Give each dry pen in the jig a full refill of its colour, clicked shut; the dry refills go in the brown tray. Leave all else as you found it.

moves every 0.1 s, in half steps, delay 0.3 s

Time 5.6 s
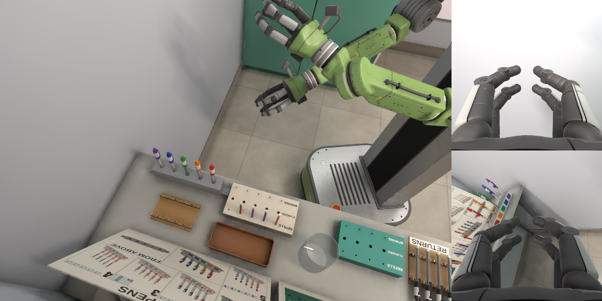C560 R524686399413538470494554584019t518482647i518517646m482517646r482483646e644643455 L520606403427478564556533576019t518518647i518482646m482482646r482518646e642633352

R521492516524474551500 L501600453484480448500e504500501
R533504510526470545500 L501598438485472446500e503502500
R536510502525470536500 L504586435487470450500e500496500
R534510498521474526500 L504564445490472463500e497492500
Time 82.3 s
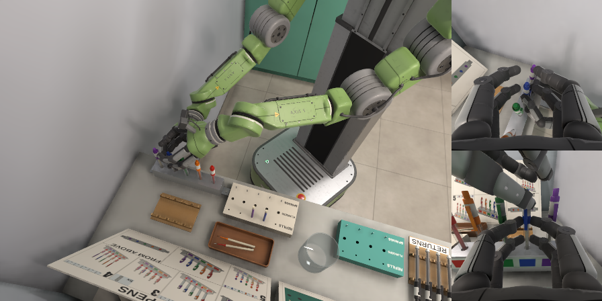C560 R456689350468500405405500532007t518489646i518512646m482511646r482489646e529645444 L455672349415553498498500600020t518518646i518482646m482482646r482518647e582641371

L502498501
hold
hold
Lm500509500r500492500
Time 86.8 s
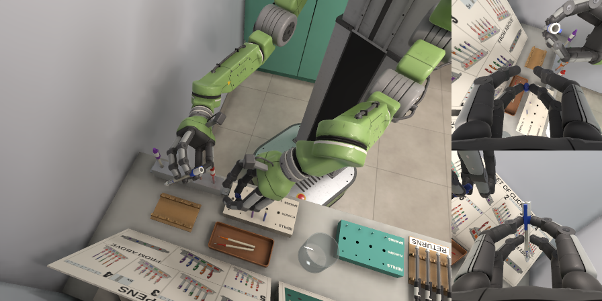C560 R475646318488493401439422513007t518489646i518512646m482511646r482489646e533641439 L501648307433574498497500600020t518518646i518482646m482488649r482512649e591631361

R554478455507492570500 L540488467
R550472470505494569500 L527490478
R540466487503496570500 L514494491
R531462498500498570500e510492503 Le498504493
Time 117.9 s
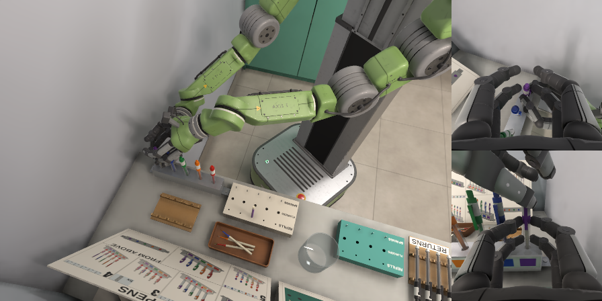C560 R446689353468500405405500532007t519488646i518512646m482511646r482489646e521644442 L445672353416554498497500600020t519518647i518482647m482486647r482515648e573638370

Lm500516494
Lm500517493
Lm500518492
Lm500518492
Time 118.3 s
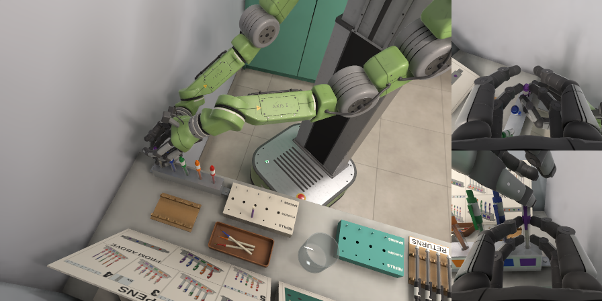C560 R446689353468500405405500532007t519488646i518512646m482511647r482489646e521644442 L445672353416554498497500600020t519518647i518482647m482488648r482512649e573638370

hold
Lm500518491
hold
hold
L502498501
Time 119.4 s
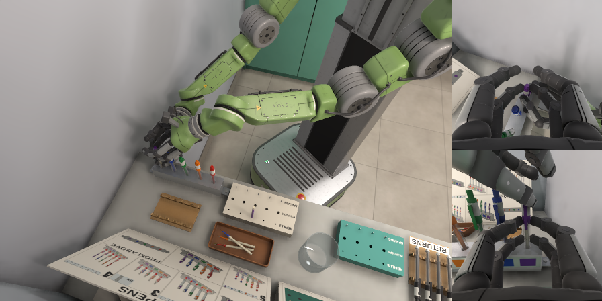C560 R446689353468500405405500532007t519488646i518512646m482511646r482489646e521644442 L445671353416554498497500600020t519518647i518482647m482489647r482513649e573638370

L502472501
L503484500
hold
hold
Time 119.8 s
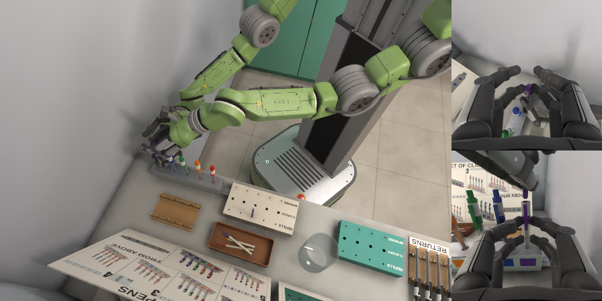C560 R446689353468500405405500532007t519488646i518512646m482511647r482489646e521644442 L445666353416554498497500600020t519518647i518482647m482491646r482514650e573637370

R503496502 L521488486501500488500
R503492502t500516492i499480491m499477489r499522489 L541476469501500476500
R503474502 L559466452501500466500
R503450502 L572464441500500463500
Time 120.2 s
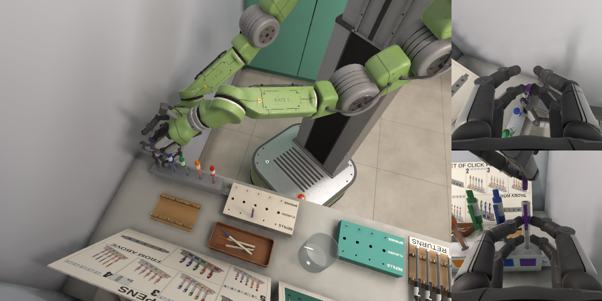C560 R446689353468500405405500532007t519488646i518512646m482511647r482489646e521644442 L445664353416554498497500600020t519518647i518482647m482491646r482514650e573637370

R504420501 L572468441499500474500
R501394498 L568478446501500488500
R500384490 L564484448
R500386477500500503500 L563486450
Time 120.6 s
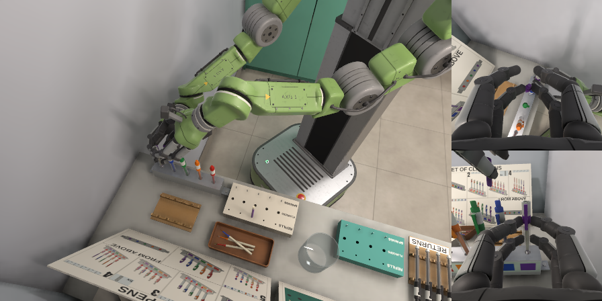C560 R446684354468500405405501532007t519489646i518512646m482511647r482489646e525644444 L456658343430571498497500600020t519518647i518482647m482492646r482514650e573632367

R505404454500498510500e498470489 L561486449e526510489
R517424435502496521500 L560484450
R537452430504492541500 L560486450
R559472432508488559500 L563486450
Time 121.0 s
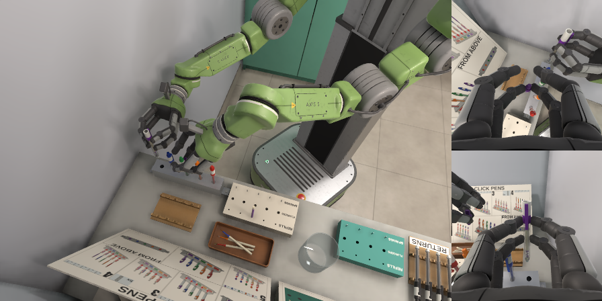C560 R446661351468501405405500532007t519489646i518512646m482511647r482489646e531640447 L471655332433574498497500600020t519518647i518482647m482492646r482514650e579631364

R572484431509488567500 L562486451
R575484431508488569500 L562484451
R573486433508486569500 L562484451
R571486433510486570500 L561484453
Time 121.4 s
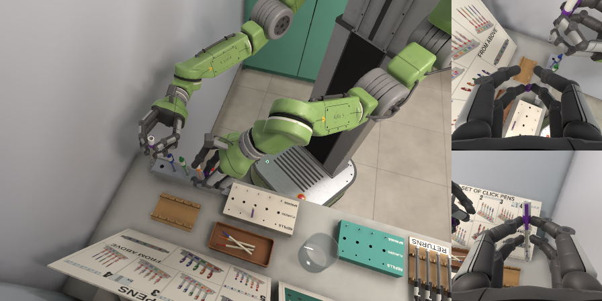C560 R453649336474496404408471526007t519489646i518512646m482511647r482489646e530638443 L483652321433574498497500600020t519518647i518482647m482492646r482514650e585633362

R571486433510486570500 L561486453
R573486433510486570500 L562486451
R573484433510488570500 L560486450
R571484436510488570500 L558484453
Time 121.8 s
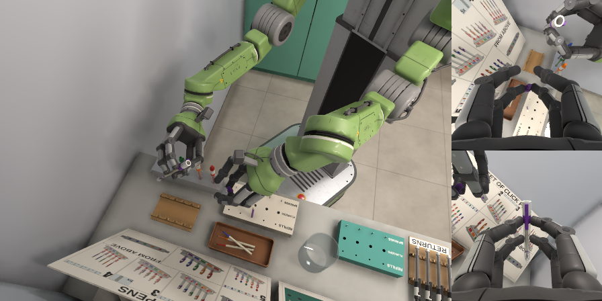C560 R469646321486493401433427514007t519489646i518512646m482511647r482489646e531640438 L497648310433574498497500600020t519518647i518482647m482492646r482514650e590632360

R565478451507490570500 L546488465
R557472468505492569500e508488483 L532490477e502498491
R544466485503496570500e511492496 L516494489
R533464500499498572500t500515493i499479490m499477489r499522489e512500504 L506496499498500499500
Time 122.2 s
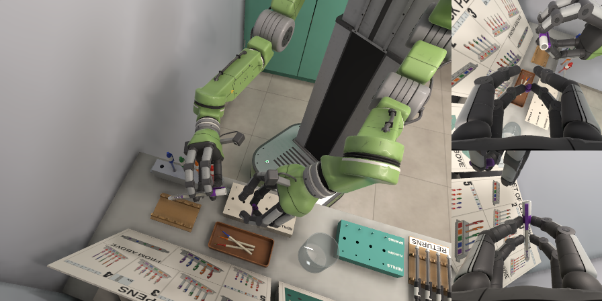C560 R485643305499497400480402504007t519489646i518512646m482511647r482489646e531640431 L510645299433574499497500600020t519518647i518482647m482492646r482514650e593630357

R525464506497500570500e511504506
R521466506498500566500
R515474504498500549500
R506482502498500529500
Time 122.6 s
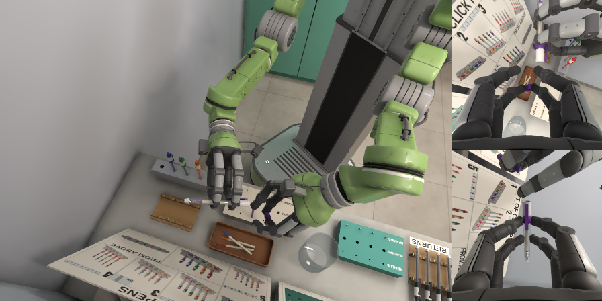C560 R495637300503500400533406501007t519489646i518512646m482511647r482489646e533639430 L514644295433574498497500600020t519518647i518482647m482492646r482514650e594630355

R494484501500500513500
R484480501
R479478502
R476480502
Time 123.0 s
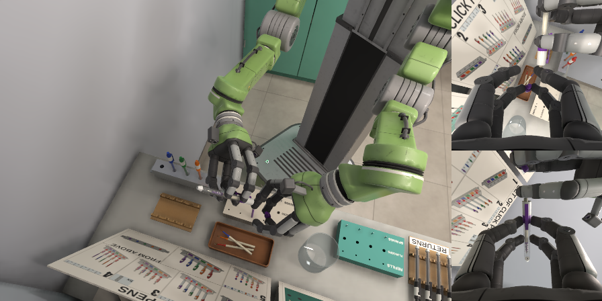C560 R498631301503500400566424502007t519489646i518512646m482511647r482489646e534639430 L514644295433575498497500600020t519518647i518482647m482492646r482514650e594630355

R480488503499500492500 L500498503500500497500
R482500501499500482500 L500496503500500493500
R479520502502500461500 L500494503500500483500
R476536502502500444500 L499492502501500476500
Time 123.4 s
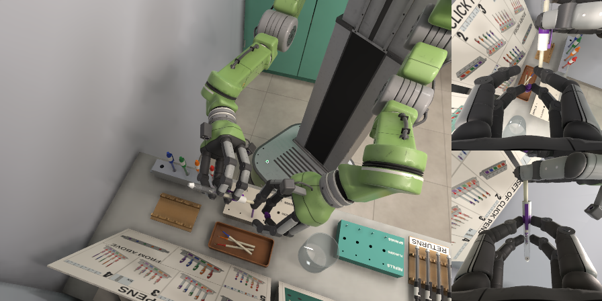C560 R494627300503500400567425501007t519489646i518512646m482511647r482489646e532638428 L514644295433575498497500600020t519518647i518482647m482492646r482514650e594630355

R478548503502500434500 L499492504500500473500
R480552503501500428500 L498492509501500476500
R490554503501500428500 L498492516500500483500
R498552503502500434500 L495494524
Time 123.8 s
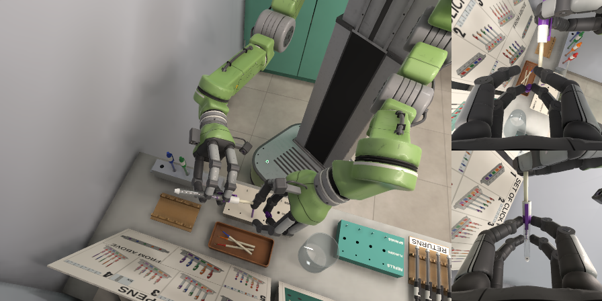C560 R489631300503500400544410501007t519489646i518512646m482511647r482489646e530637427 L514644295442582499497500600020t519518647i518482647m482492646r482515650e590626353

R502542504503500447500 L486500522
R503526502502502464500 L478502516
R503514502500502483500 L476502509
R502504501501500496500 L480504507
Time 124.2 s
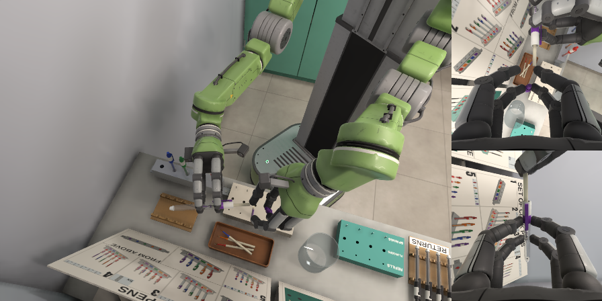C560 R486644300503500400492400500007t519489646i518512646m482511647r482489646e528638426 L514643298453588499497500600020t519518647i518482647m482492646r482515650e587622352

Ri499479490m499477489r499522488 L489502504
R500496503
hold
hold
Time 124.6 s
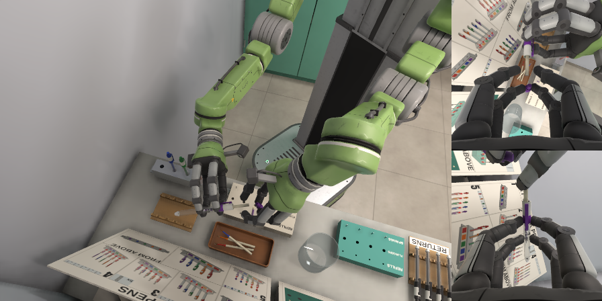C560 R487647300502500400475403500007t519489646i518512646m482511647r482489646e528638426 L509644300453588499498500600020t519518647i518482647m482492646r482515650e585622352

hold
hold
hold
L499498504
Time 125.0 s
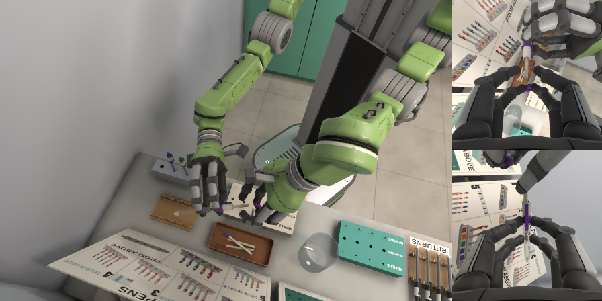C560 R487647300502500400476403499007t519489646i518512646m482511647r482489646e528638426 L508644300453588499498500600020t519518647i518482647m482492646r482515650e585622352

R500498503
Ri499478490m499477489r499522489 L500498503
hold
hold
L502498501
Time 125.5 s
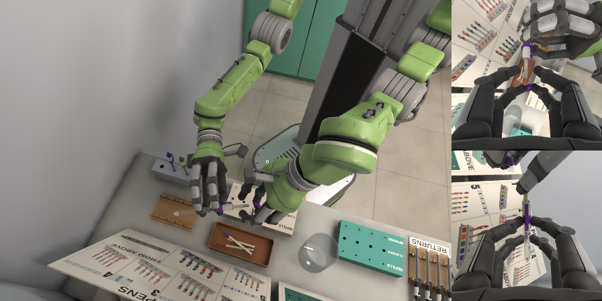C560 R486647300502500400476403499007t519489646i518512646m482511647r482489646e528638426 L508644300453588499498500600020t519518647i518482647m482492646r482515650e585622352

L501496498
hold
Ri499478490m499477489r499522489
Ri499478490m499477489r499522489
Ri499478490m499477489r499522489
Ri499478489m499477488r499522489 Lt500490499i500509500m500500501
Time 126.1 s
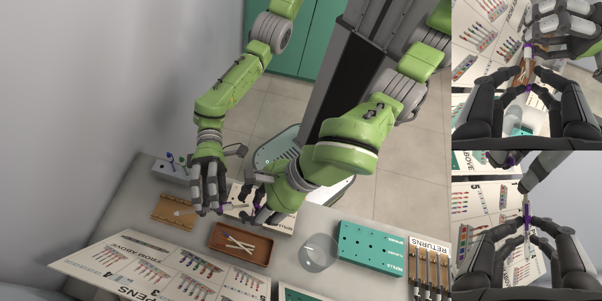C560 R486647300502500400476403499007t519489646i518512646m482511647r482489646e528638426 L508644299453588499498500600020t519518647i518482647m482492646r482515650e584622352

Ri499478489m499477488r499522489 Li500510500m500501502
Ri499478489m499477488r499522489
Ri499478490m499477489r499522489 Lm500508499
Ri499478490m499477489r499522489 Lt500498500i500504499m500515495
Ri499478489m499477489r499521489 Lt500496500i500506498m500517494r500491497
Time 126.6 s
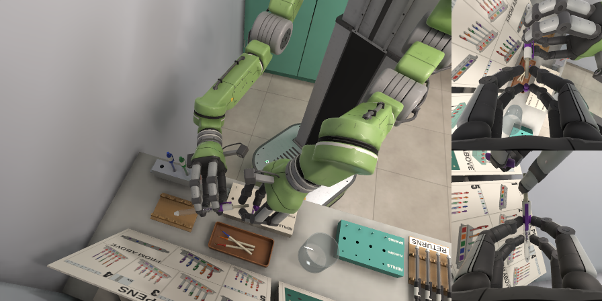C560 R486647300502500400476403499007t519489646i518512646m482511646r482489646e528638426 L508644299453588499498500600004t519510646i518489647m482486649r482510649e584622352

Ri499478489m499477489r499521489 Lt500495500i500507497m500516494
Ri499478489m499477489r499521489
Ri499478489m499477489r499522489
Ri499478489m499477489r499522489 Lt500499497i500503499
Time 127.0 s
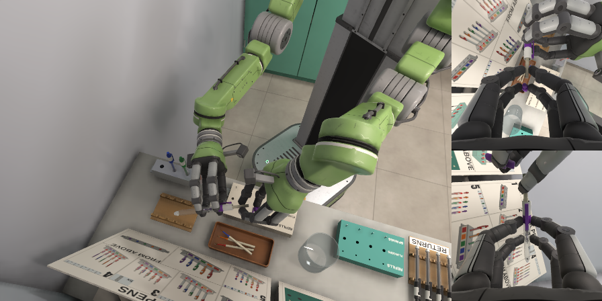C560 R486647300502500400476403499007t519489646i518512646m482511647r482489646e528638426 L508644299453588499498500600003t519509647i518491647m482486650r482510649e584622352

Ri499478489m499477489r499521489 Lt500498496
Ri499478489m499477489r499521489 Lt500497495i500505498
Ri499478489m499477489r499521489 Li500506497
R500500503498500499500i499478489m499477489r499521489 L500498503500500497500t500495498i500507497
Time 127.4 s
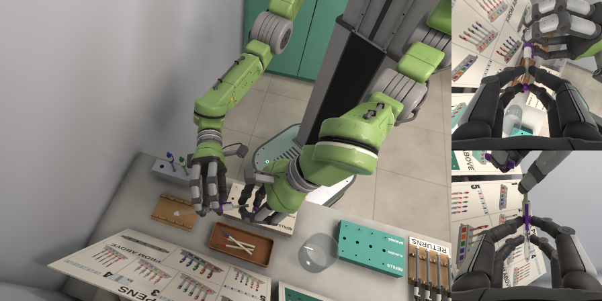C560 R486647300502500400476403499007t519489646i518512646m482511647r482489646e528638426 L508644299453588499498500600003t519509647i518491647m482486650r482510649e584622352

R502504504500500490500i499478489m499477489r499521489 L500496503500500490500t499493500i500508497
R503510502500500480500i499478489m499477489r499521489 L500492503500500480500
R506516502501500468500i499478489m499477489r499521489 L498488503501500468500
R508520503500500460500i499478489m499477489r499521489 L498488503501500458500
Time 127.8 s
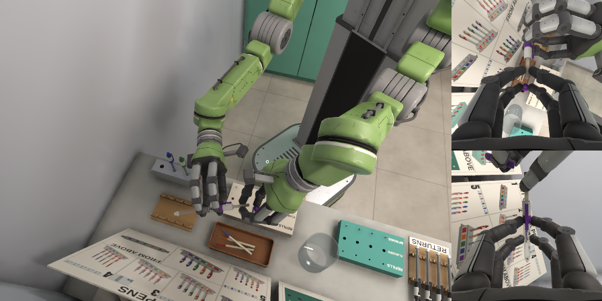C560 R486648300502500400474403499007t519489646i518512646m482511647r482489646e528638426 L508644299455589499497500600002t519509645i518491646m482486650r482510649e584622352

R510522503500500457500i499478489m499477489r499521489 L498486503501500456500
R510520503501500458500i499478489m499477488r499521489 L499484502500500460500t501500499i500502499
R505516504501500468500i499478489m499477488r499521489 L503478502500500470500t502500499i500503499
R496514505500500480500i499478489m499477488r499521489 L511474506500500477500t502499499i500504498
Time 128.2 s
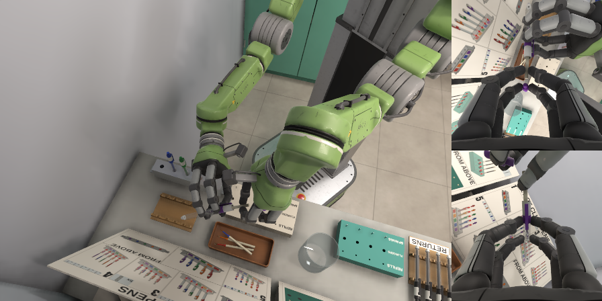C560 R488652300502500400451413499007t519489646i518512646m482511647r482489646e529638426 L508642299479598500498500600002t518508647i518491647m482486650r482510649e576613348

R481512506500500490500i499478489m499477489r499521489 L524464508t502497499i500506498
R468514506i499478489m499478489r499521489 L534452508t501495499i500507497
R460510510500500497500i499478489m499478489r499521489 L538454506t499494498i500508497
R453510522500504490500i499478489m499477489r499521489e476490495 L535472504502504504500
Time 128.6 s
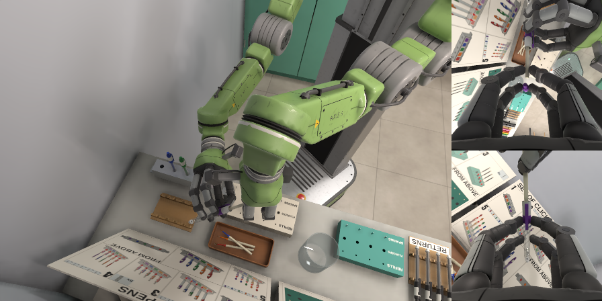C560 R487656300502500400433425499007t519489646i518512646m482511646r482489646e529638426 L510638300500600500498500600003t519510647i518491647m482486650r482510649e568600346

R441502548496510475500i499478489m499477489r499521489e487498518 L524520495503510512500
R429492574494518458500i499478489m499478489r499521489e497506538 L511566486503514520500
R421490588493520450500i499478489m499478489r499521490e504506548 L504598481503518522500
R418484596491522446500i498478489m498477489r499521490e505500546 L501606478502520527500
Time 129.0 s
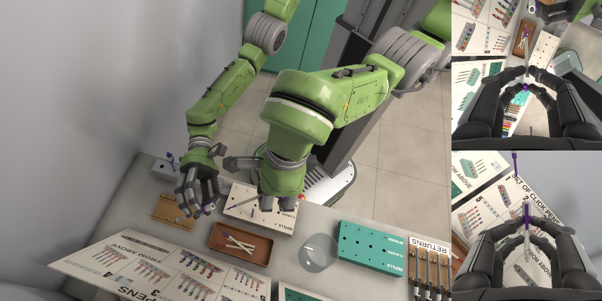C560 R477658304500499400429430501007t519489646i518512646m482511646r482489646e524637424 L517631300497600500500500600002t519509647i518491647m482486650r482510649e573594348

R417484597492524444500i498478489m498477489r498521490 L500612477502520527500
R417484597492524444500i498478489m498477489r498521489 L500612477502520527500
R427488597491520448500i498478489m498478489r498521489 L497610480501518526500
R441498598493518457500i498478489m498478489r498521489 L496610485500516523500
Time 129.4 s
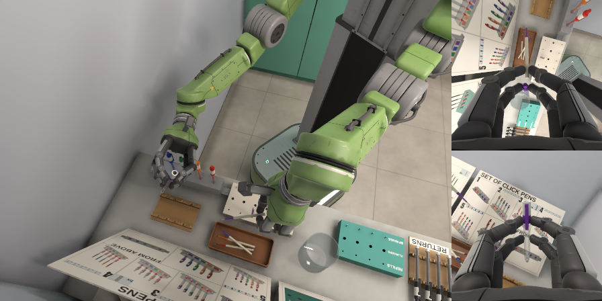C560 R460656323484497401409462516007t519489646i518512646m482511646r482489646e525638434 L517652296480598505514498599002t519509647i518491647m482486650r482510649e578614347

R471522591495512474500i498478489m498477489r498521490 L492612494
R498550579498506489500i498478489m498477489r498521490 L489612502498502506500
R505572549i498478489m498477489r498521490 L489600504
R503582520i498478489m498477489r498521490 L492584504
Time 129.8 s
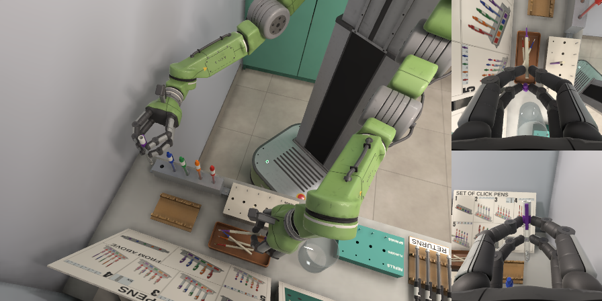C560 R445655345470500405405497530007t519489646i518512646m482511646r482489646e527636443 L516676292466593511526499596002t519509647i518491647m482486650r482510649e583628346

R502572504i498478489m498478489r498521490 L496560502
R502552501i498478489m498478489r498521490 L499536502
R503524502i498478489m498477489r498521490 L502512501
R503506502i498478489m498477489r498521490 L503502502
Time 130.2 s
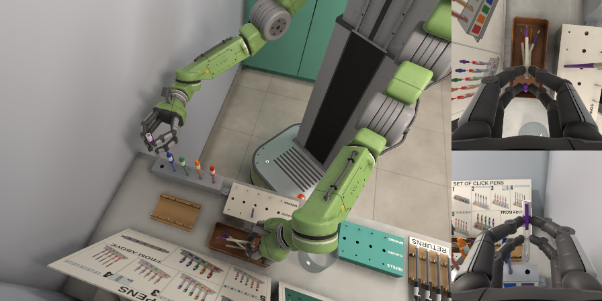C560 R446671353468501405405500532007t519489646i518512646m482511646r482489646e529641446 L514697292465593511527499596002t519509647i518491647m482486650r482510649e584635346

Ri498478489m498477489r498521490
Ri498478489m498478489r498521490
Ri498478489m498478489r498521490
Rt501515493i498478489m498478489r498521490 Lt500511500i500491500
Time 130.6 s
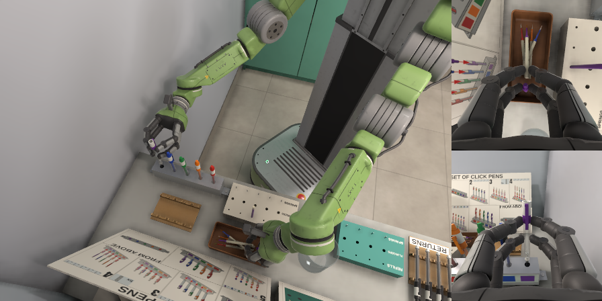C560 R446676353468501405405499532007t519489646i518512646m482511646r482489646e527642446 L514700292464593510527500596002t519509647i518491647m482486650r482510649e584636347

Ri498478489m498477489r498521490 Lt500516499i500491499
Ri498478489m498477489r498521490 Lt500513497i500492498
Ri498478489m498478489r498521490 Lt500506499i500494500
Ri498478489m498478489r498521489 Lt500498501i500498501
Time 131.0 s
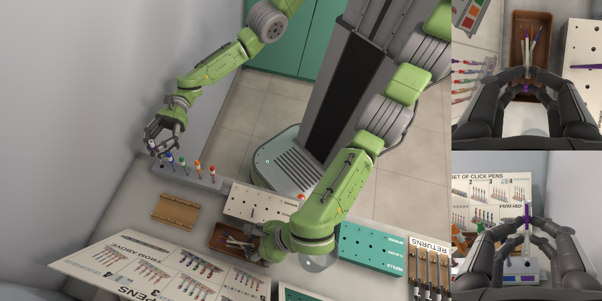C560 R446677353468501405405499532007t519489646i518512646m482511646r482489646e527642445 L514700292464593510527500596009t519514647i518489646m482486650r482510649e584636347

R502498501498500499500i498478489m498478489r498521489 Lt500496502
Ri498477489m498478489r498521490 Li500501501
Ri498477489m498478489r498521490
Ri499477489m499478489r499521490
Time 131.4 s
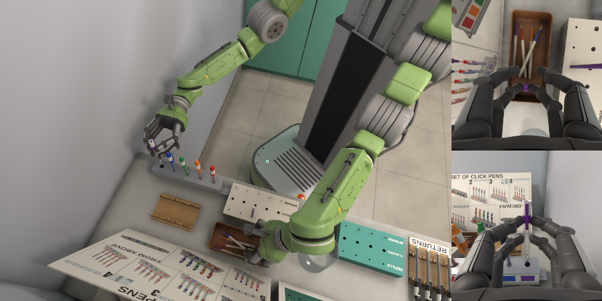C560 R446676353468501405405499532007t520489646i518512646m482511646r482489646e527642446 L514700292464593510527500596024t519522646i518481646m482486650r482510649e584636347

Ri499477489m499478489r499521490
Ri499477489m499478489r499521490
Ri499477489m499478489r499521490
Ri499477489m499478489r499521490
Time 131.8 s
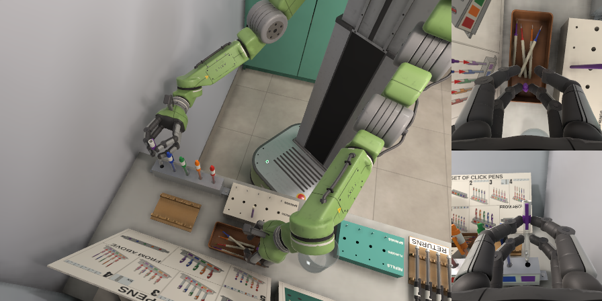C560 R446676353468501405405500532007t520489646i518512646m482511646r482489646e527642445 L514700292464593510527500596021t519519647i518482647m482486650r482510649e584636347

Ri499477489m499478489r499521490 L502496501
R500500503t499514493i499477489m499478489r499521490 L504488501
R502504501i499477489m499478489r499521490 L506474499
R502506501i499477489m499478489r499521490 L506446499
